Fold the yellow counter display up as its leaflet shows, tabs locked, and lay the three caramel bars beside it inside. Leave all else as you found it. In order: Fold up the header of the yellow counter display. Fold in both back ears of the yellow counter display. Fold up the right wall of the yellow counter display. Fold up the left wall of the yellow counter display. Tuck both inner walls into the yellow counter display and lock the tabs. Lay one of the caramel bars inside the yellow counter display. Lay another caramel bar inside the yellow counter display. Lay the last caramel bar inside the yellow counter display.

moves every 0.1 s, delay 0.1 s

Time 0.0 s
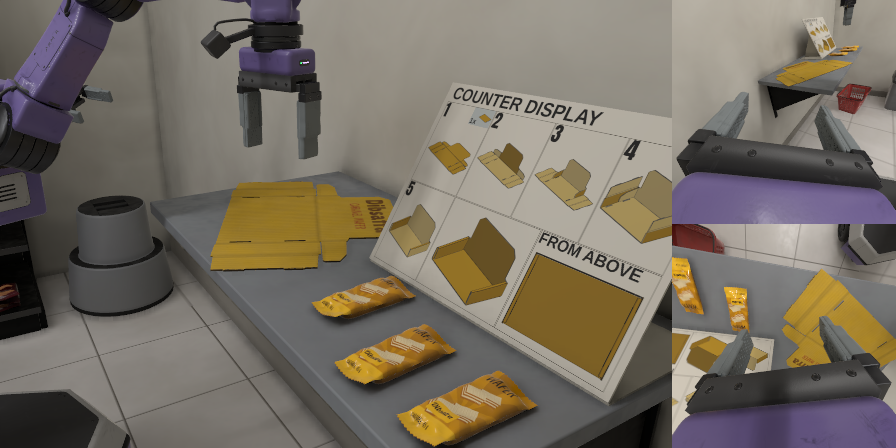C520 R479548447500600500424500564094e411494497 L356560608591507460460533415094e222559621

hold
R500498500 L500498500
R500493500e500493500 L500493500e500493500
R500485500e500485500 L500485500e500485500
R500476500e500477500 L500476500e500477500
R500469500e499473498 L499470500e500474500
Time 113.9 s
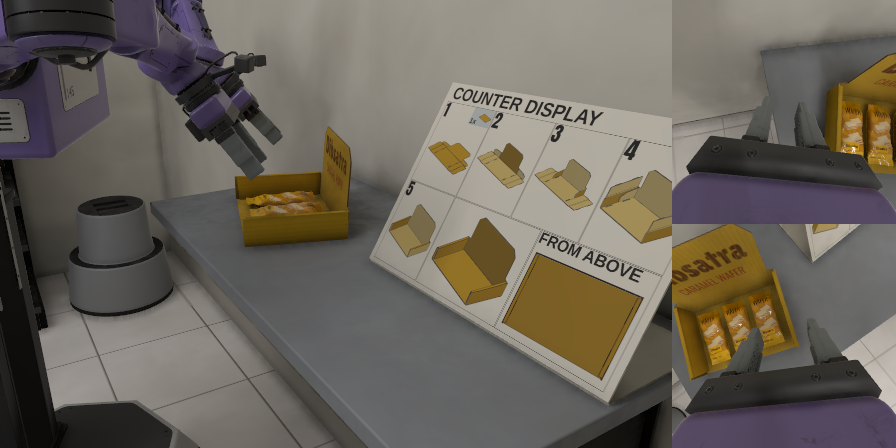C520 R467564482558582503505500400062e433500398 L467571571565575512518500402033e398494633

hold
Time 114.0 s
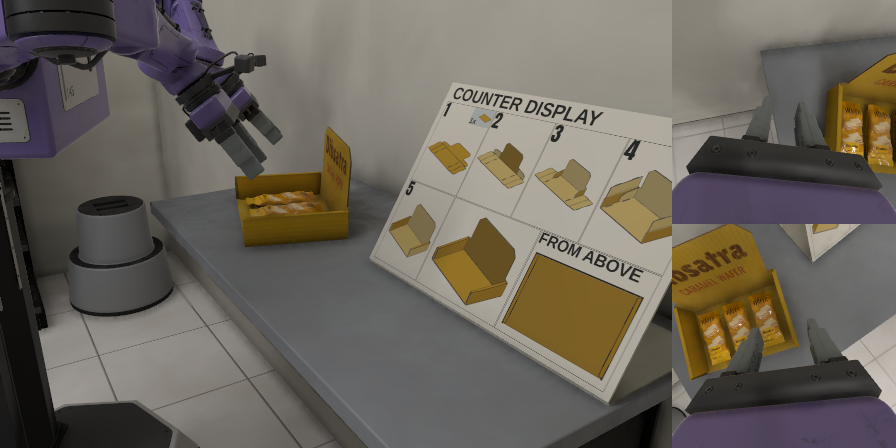C520 R467564482558582503505500400062e433500398 L467571571565575512518500402033e398494633

done
